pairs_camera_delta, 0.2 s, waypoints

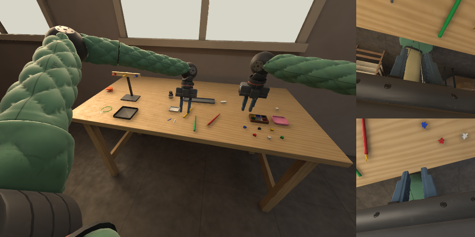R 333 -49 667, 1 79 61, 96 16 -22, 22. L 36 -43 757, -10 98 18, 98 13 -16, 30. Camera 541, 0 -79 -61

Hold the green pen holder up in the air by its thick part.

R: position x=-21 y=+22 z=+5 rotation rx=-0.1 ry=-1.5 rz=-0.5 | L: position x=+45 y=+25 z=+12 rotation rx=-3.1 ry=-1.9 rz=-0.8
